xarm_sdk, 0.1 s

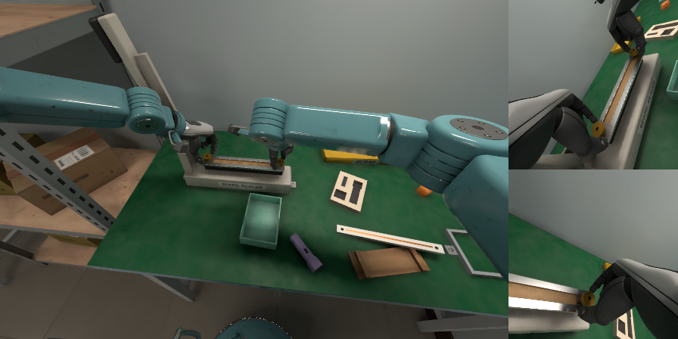R 549 -49 110, -1 0 -100, 85 -53 -1, 19, tips 15 23 125, 15 70 125, 6 43 74. L 561 167 110, 0 0 -100, -85 53 0, 19, tips 15 -23 124, 15 -71 126, 7 -43 74. Base. Camera 157 4 512, 66 3 -75, 5 -100 0
right.set_servo_cartesian([548.8, -49.1, 110.3, -179.7, 0.2, 58.1])
right.set_gripper_position(166)
right.move_thumb(15.4, 23.1, 124.8)
right.move_index(15.1, 70.4, 125.4)
right.move_middle(6.3, 43.3, 74.1)
left.set_servo_cartesian([561.0, 166.8, 110.3, -179.9, 0.1, -121.9])
left.set_gripper_position(166)
left.move_thumb(15.2, -23.2, 124.3)
left.move_index(15.1, -70.8, 125.5)
left.move_middle(6.6, -43.0, 73.8)
base.move(0.0, 0.0, 0.0)

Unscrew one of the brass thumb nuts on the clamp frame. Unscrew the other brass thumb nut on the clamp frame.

right.set_gripper_position(165)
right.move_thumb(15.5, 23.2, 124.8)
right.move_index(15.0, 70.0, 125.4)
right.move_middle(6.1, 43.6, 73.9)
left.set_servo_cartesian([561.2, 166.6, 110.4, -179.9, 0.1, -121.7])
left.set_gripper_position(168)
left.move_thumb(15.1, -23.1, 124.3)
left.move_index(15.1, -69.9, 125.5)
left.move_middle(6.6, -43.1, 74.0)
